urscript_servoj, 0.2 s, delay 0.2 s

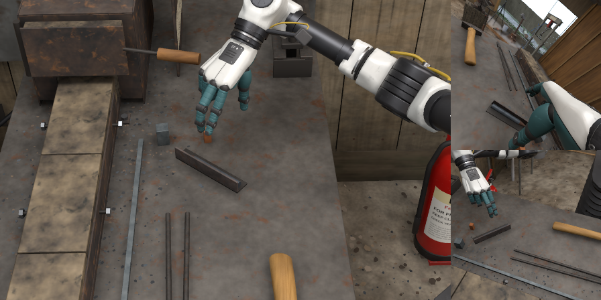R joints 45 63 51 -83 95 102, 492 -512 126, 13 16 -98, 62 76 21, 96, tips 15 -12 123, 23 106 124, 6 105 125, -10 41 66, -21 39 59. Torso joints 208. Camera 484 537 1048, 1 -72 -69, -100 1 -2
servoj([0.7881, 1.1039, 0.8923, -1.4459, 1.6663, 1.7841])
rq_move(0)
set_thumb([0.015, -0.012, 0.123])
set_index([0.023, 0.106, 0.124])
set_middle([0.006, 0.105, 0.125])
set_ring([-0.010, 0.041, 0.066])
set_little([-0.021, 0.039, 0.059])
set_torso([0.208])

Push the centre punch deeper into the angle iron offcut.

servoj([0.8069, 1.1054, 0.8914, -1.4529, 1.6802, 1.7946])
rq_move(1)
set_thumb([0.015, -0.013, 0.123])
set_middle([0.006, 0.105, 0.126])
set_ring([-0.010, 0.041, 0.065])
